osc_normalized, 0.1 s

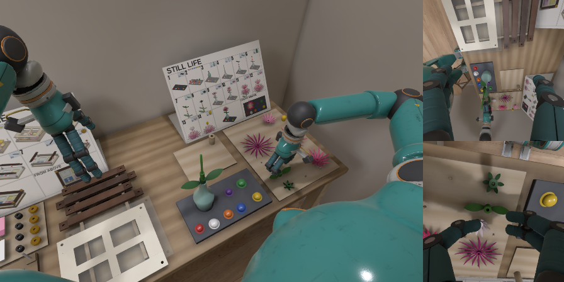R 366 -208 66, 2 3 -100, -18 98 3, 35, tips 0 -27 130, 12 26 131, -12 25 131. L 477 291 343, -4 -19 -98, 98 -18 -1, 126, tips 0 75 145, 12 -74 147, -12 -74 147. Base. Camera 47 227 750, 58 -32 -75, -49 -87 -1

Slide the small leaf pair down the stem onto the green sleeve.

[-0.002, -0.017, -0.036, -0.008, 0.008, -0.037, 0.44, 0.000, 0.000, 0.000, 0.000, 0.000, 0.000, 0.000, 0.000, 0.000, 0.000, 0.000, 0.000, 0.000, 0.000, 0.000, -1.00, 0.000, 0.000, 0.000, 0.000, 0.000, 0.000, 0.000, 0.000, 0.000, 0.000, 0.000, 0.000]
